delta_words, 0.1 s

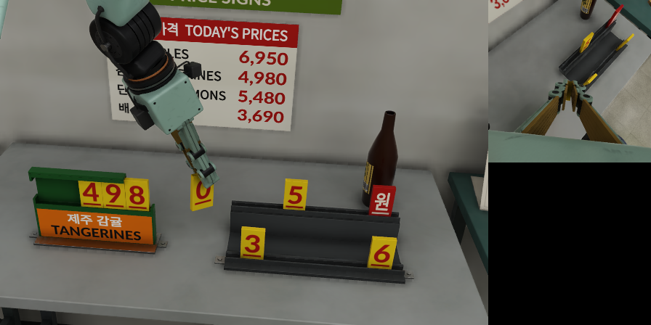R -56 590 979, 36 91 21, 53 -1 -85, 9. Camera 774, 2 50 87, 100 -3 0

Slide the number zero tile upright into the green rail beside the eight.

R left 14 down 2 away 2 cw 9 tipright 1 close 9
